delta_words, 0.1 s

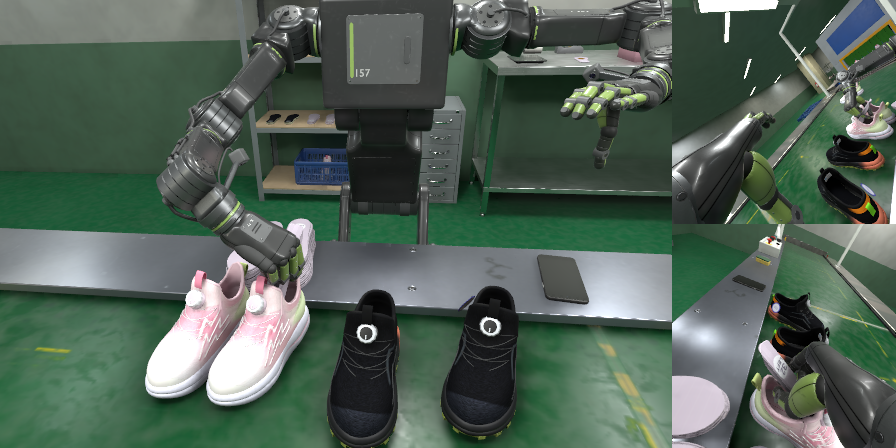R -96 419 622, 11 95 28, 92 0 -39, 0, tips 18 37 122, 17 56 123, 7 45 62, -10 43 56, -21 42 50. L 355 218 636, -50 77 -39, 62 63 46, 96, tips 15 36 106, 21 -130 107, 4 -130 108, -13 -131 104, -31 -124 84. Camera 513, -1 46 89, 100 3 0

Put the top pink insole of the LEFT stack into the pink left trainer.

R left 7 down 16 near 6 tipnear 4 tipleft 2t500513496i502486495m500500501r499499500l500499501 L away 1 tipaway 0t500500500i500500500m500500500r500500500l500499499
